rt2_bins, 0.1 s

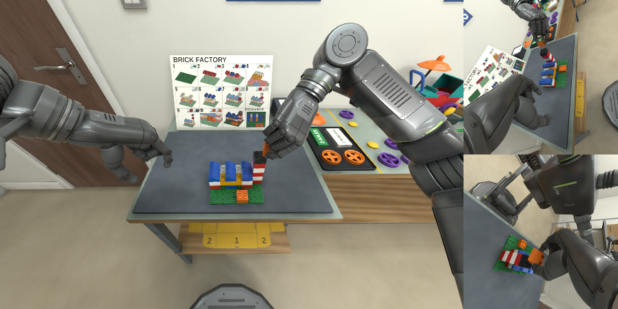R 460 -95 173, 21 47 -86, -96 25 -10, 15, tips 15 25 124, 15 67 125, 6 44 63, -10 42 57, -22 41 52. L 380 164 188, 1 0 -100, -59 81 -1, 32, tips 14 -14 124, 15 -79 125, 7 -44 74, -10 -40 66, -22 -39 60. Base. Head 0 34. Camera 184 1 435, 70 0 -72, 0 -100 0

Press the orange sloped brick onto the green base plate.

0 120 133 116 127 128 136 254 128 128 128 128 128 128 128 128 128 128 128 128 128 128 128 128 128 128 128 128 128 169 128 128 128 128 128 128 128 128 128 128 128 128 128 128 128 128 128 128 128 128
